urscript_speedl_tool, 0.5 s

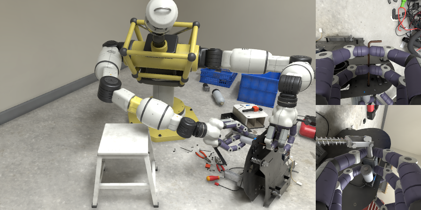R 474 875 1226, 93 29 20, 23 -93 30, 12, tips 29 -15 234, 29 23 235, -29 28 234, -29 -31 234. L 616 838 1059, 0 98 -20, -70 -14 -70, 0, tips 30 12 209, 29 -10 209, -29 -10 210, -29 12 209. Camera 1221, 1 49 87, 100 -2 0

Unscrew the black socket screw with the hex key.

speedl(in_tool([0.000, 0.000, 0.000, 0.00, 0.00, 0.00]), a=5) # right
rq_move(255) # right
set_thumb([0.000, 0.000, 0.000]) # right
set_index([0.000, 0.000, 0.000]) # right
set_middle([0.002, 0.002, 0.002]) # right
set_ring([0.000, 0.000, 0.000]) # right
speedl(in_tool([0.000, -0.008, -0.002, 1.05, 0.00, 0.00]), a=5) # left
rq_move(255) # left
set_thumb([0.000, -0.004, -0.003]) # left
set_index([0.000, 0.005, -0.002]) # left
set_middle([0.000, 0.004, -0.002]) # left
set_ring([0.000, -0.006, -0.002]) # left
